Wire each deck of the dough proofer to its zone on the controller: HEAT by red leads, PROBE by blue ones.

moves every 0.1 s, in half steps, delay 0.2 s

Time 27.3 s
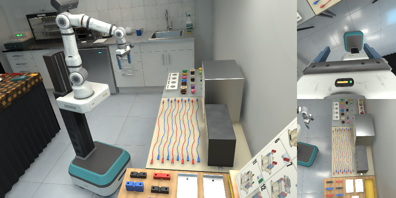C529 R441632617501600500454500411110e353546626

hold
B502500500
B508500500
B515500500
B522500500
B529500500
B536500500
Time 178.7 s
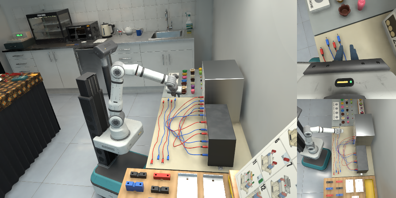C529 R531710627520582553594500465020e431629594

R490530538502484500500
R495516518500492500500
R498504506500498500500
hold
R500500500
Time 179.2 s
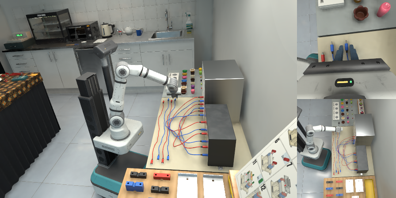C529 R529718638511582556598500481020e438631597

hold
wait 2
R500504502
R500510504
R500516508
R500520508
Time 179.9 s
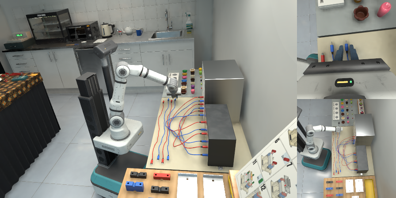C529 R529719639511582556598500481020e438631597

R502522504
R502520500
R500516500
R498510500
hold
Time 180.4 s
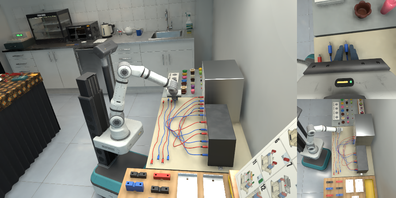C529 R529724640511582556598500481020e441632598

R500502500
hold
hold
R500502500500500500479
hold
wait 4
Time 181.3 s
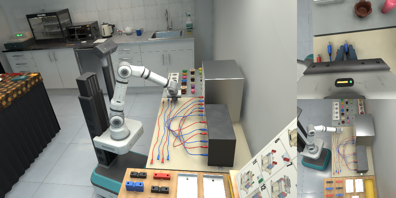C529 R529725640511582556598499481012e441632598

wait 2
R498496502
R498486500
R502464494500504500500
R504444488500510500500
R509426480500520500500
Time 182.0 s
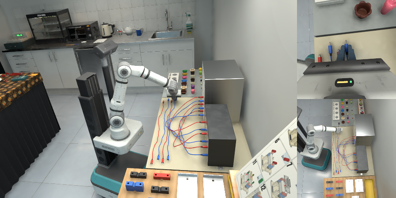C529 R529723640511582556598500481010e441632598

R513414471500528500500
R516414461500532502500
R518422455500536500500
R520438447500538500500
R520450441500538500500
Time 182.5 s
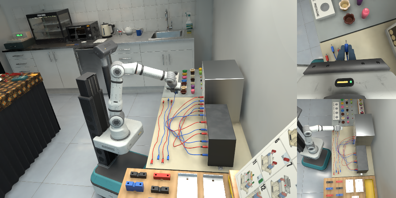C529 R532703632523582553591500459010e430629596

R525464437498538500500
R525472435498536500500
R525474435500536500500
R525474433500538500500
R525474433498538500500
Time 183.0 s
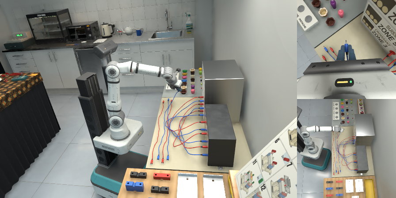C529 R538691616540582542572500431010e423628594

R525474433498538500500
R525474433500538500500
R523474433500538500500
R523476433500538500500
R525474433498538500500
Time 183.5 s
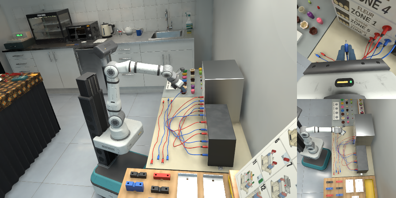C529 R544684598551582526544500410010e422628593

R523474431498536500500
R523474433498536500500
R523474431500538500500
R523474433500538500500
R524476439500534500500
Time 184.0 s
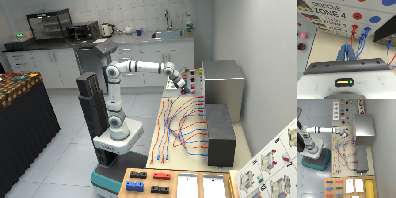C529 R550677580557582507511500401010e425628592

R524480447498528498500
R526488461498520500500
R523492475500514500500
R518498489
R512500494
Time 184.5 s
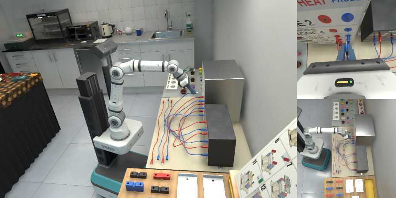C529 R556672566557582492486500401010e432630590

hold
hold
hold
R506500498
R512500496
R518500495
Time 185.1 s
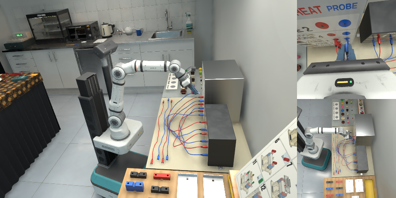C529 R559672565557582491484500401010e435630589

R522500493
R522500493
R520500497
R516498499
R518500497
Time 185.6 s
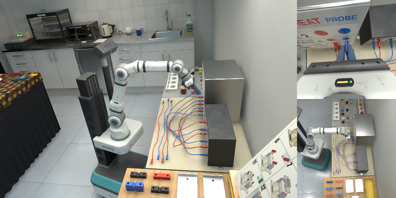C529 R564673564557582491484500401010e440632588

R520500497
R522500497
R522502497
R524502497
hold
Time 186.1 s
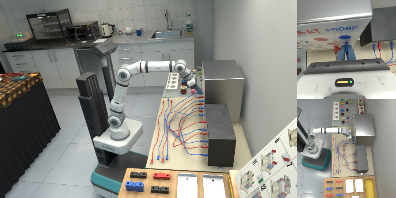C529 R566673563555583491484500401010e444633587

hold
R506500500
R498498500
R496498502
hold
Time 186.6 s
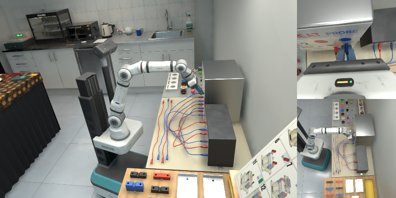C529 R567673563555583491484500401010e445634587

hold
R496498502500500500511
hold
hold
hold
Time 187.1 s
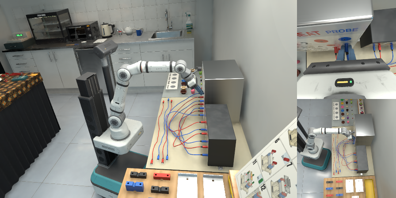C529 R567673563557582491484500401011e443633587

hold
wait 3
R494494500
R486486499
R470474497500502500500
R460470490500508500500
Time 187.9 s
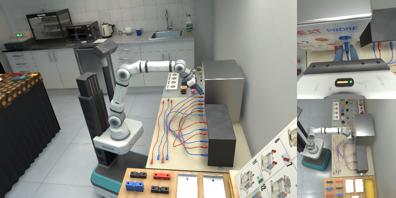C529 R566672563557582491484500401021e443633588

R451474472500516500500
R448486452500524500500
R447504434500532500500
R447522426500538500500
R447538422500540502500
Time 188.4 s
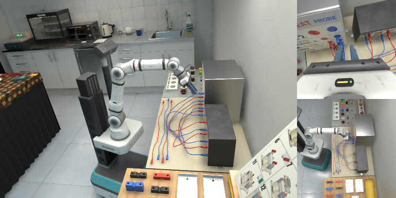C529 R555666556555582483471501404021e434630589

R447544422498540502500
R447548422498540500500
R447548424500538500500
R445548422500538502500
R447548422500540502500
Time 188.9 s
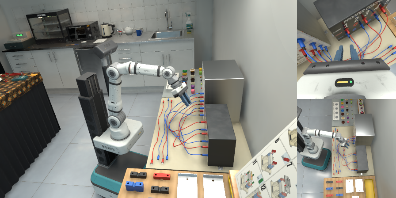C529 R540677535546582465439501421021e427629588

R447548424500540500500
R447550424498540500500
R445548424498540502500
R447548424500540502500
R447548424500538500500
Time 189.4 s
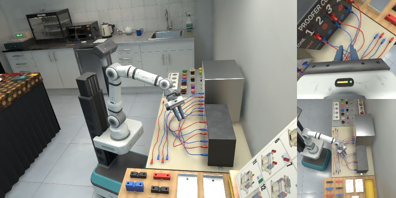C529 R526690515530582451415500448021e427629586

R447548424500538500500
R445548424498540500500
R445548426498540502500
R447550428500538502500
R451554430500538500500
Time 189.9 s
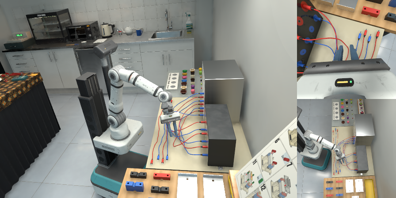C529 R512703494511582444402501481021e432631580

R458554440500532500500
R468546455498526500500
R479532473498516500500
R490520488500508500500
hold
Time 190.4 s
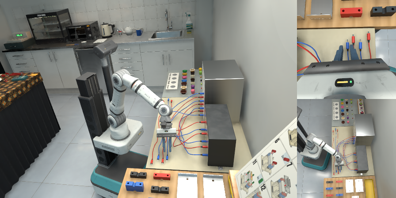C529 R501717479495582443401501510021e439634570

R500502500
hold
hold
R500504498
R500510494
R500516492500502500500
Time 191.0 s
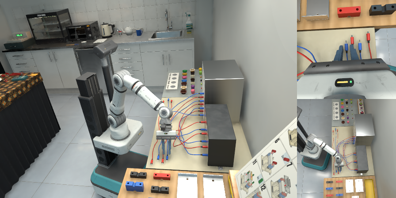C529 R500718478493582443401500512021e440635568

R502520494
R500520496
R500520498
R500516500
R500510500
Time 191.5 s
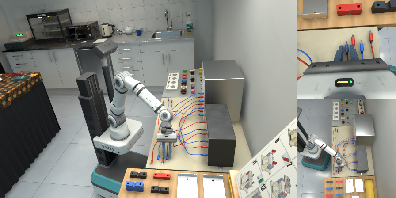C529 R500723476493582443401500513021e442636566

R500504500
hold
hold
R500502500500500500478
hold
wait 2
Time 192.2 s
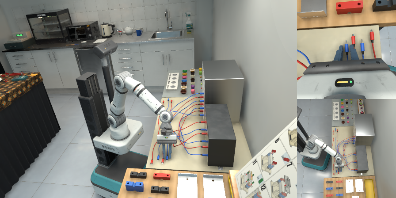C529 R501725476493582443401501513021e442637566

hold
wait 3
R500496500
R500486500
R504468500500496500500
R508456500500490500500
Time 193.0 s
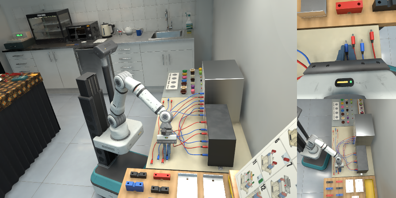C529 R500725476493582443401501513010e442637566

R514448501500480500500
R520446503500472500500
R528450503500468500500
R534460503500464500500
R536470503500462500500
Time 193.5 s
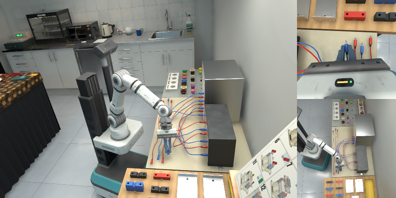C529 R503713477501582443400500499010e438634569

R538476506500462500500
R540480506500462500500
R540478506500462498500
R540478506500462498500
R540480506500462500500
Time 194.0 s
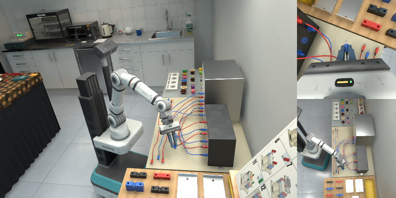C529 R513705478519582446406500466010e436633571

R540482506500462500500
R540482508500462500500
R540482508500462500500
R540484508500462500500
R538488506500462498500
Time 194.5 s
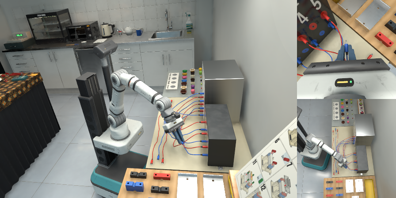C529 R524700480537582456423500436010e437634569

R538494506500462498500
R536510507500462500500
R534526507500462500500
R530542507500464500500
R526552505500464500500
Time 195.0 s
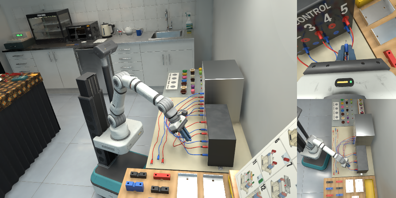C529 R534698481550582471449500414010e440637564

R524552505500466500500
R524548503500470500500
R524534501500478500500
R524522499500488500500
R518510499500494498500
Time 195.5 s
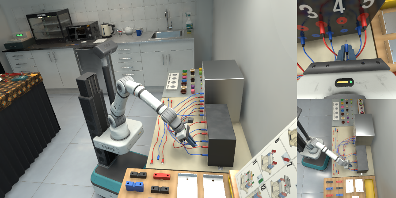C529 R541711483556582487478500402010e446642556

R512504500
R504500500500500500500
R502498500
hold
hold
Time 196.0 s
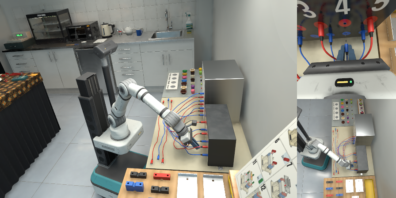C529 R545714482557582491484500401010e449645553

hold
R506500498
R512500494500500498500
R518500493
R522500493500500496500
R522500495
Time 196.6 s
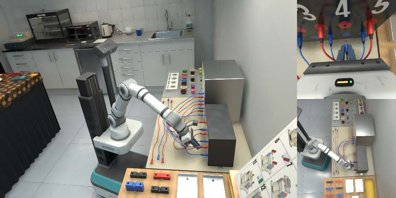C529 R546714482557582491484500401010e450645553

R518500497
R516500497
R518500497
R520500497
R522502497
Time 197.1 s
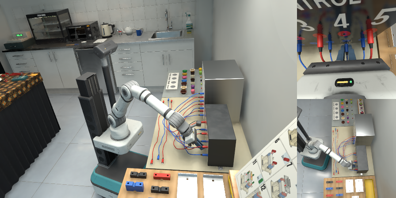C529 R551714481558581491484501401010e454648551

R522502497
R522502497
R516502497
hold
hold
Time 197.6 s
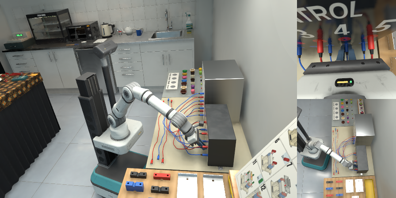C529 R554714480557581491484501401010e456650550

R506500498
R498498500
R496498500
hold
R496498500
hold
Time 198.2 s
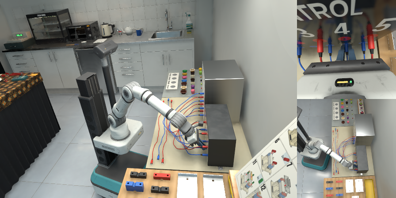C529 R554714480559581491484500401010e455649550

R496498500498500500510
hold
hold
hold
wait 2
R494494502
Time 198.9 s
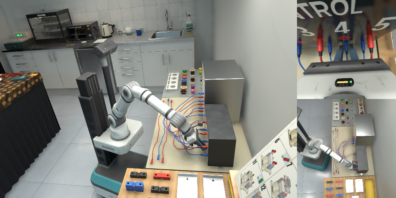C529 R553714480559580490484500401020e455649550

R486486503
R476470509
R469454515500496500500
R469436529502490500500
R474426541502486500500
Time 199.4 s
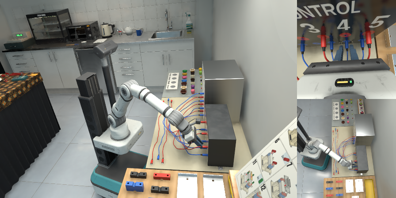C529 R550710481559580491485500401020e452647552

R482424559500480500500
R485432575500474502500
R484446591500472502500
R484458601500470500500
R482466609500470500500
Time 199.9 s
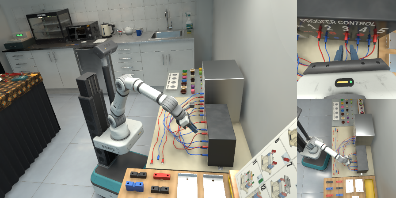C529 R544692496559581501502500400020e445640560

R481472611500468500500
R481472613502468500500
R481472611502468500500
R481472611500468502500
R481472611500468502500
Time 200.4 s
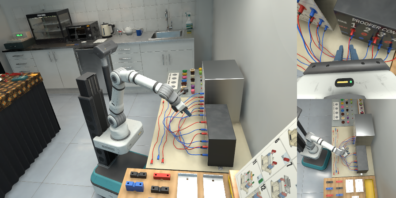C529 R539683525557581517530500404020e436633573

R481474611502470500500
R481476611502470500500
R481484611500468500500
R479494611500468502500
R479508611500468500500
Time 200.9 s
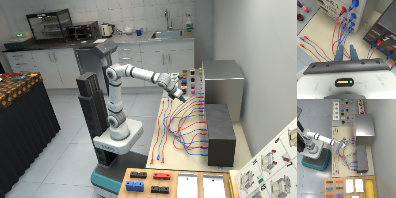C529 R534677555549581532555500417020e427629584

R480520609500468500500
R482534605502470500500
R482544601502470502500
R482554597500470502500
R482560593500472500500
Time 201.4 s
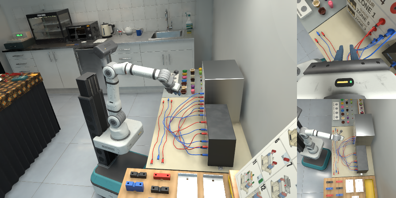C529 R529682584538581544576500435020e421628590

R482562593500472500500
R482562591500472500500
R484564591500472500500
R482564589502472500500
R484566589502472500500
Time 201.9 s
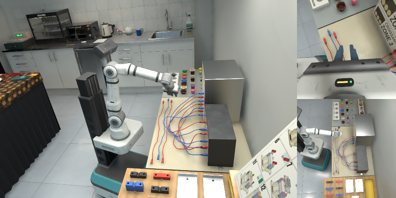C529 R525698609525582552591499458020e421628593

R485566583500474500500
R487560570500478500500
R490550554500482500500
R493534532500490500500
R497518516500496500500
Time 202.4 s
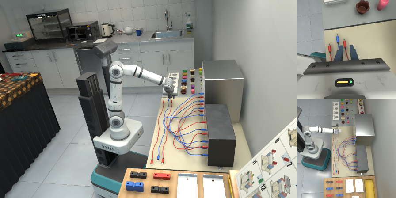C529 R521715631512582556598500480020e428629595

hold
R500502502
hold
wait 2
R500504502
R500510504500498500500
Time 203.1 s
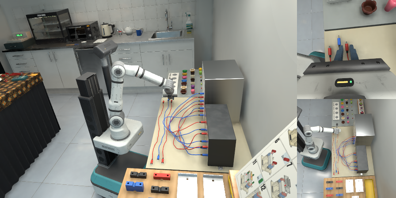C529 R521719634510582556599500483020e432630596

R502516506
R502520506
R500522506
R500520502
R500514500
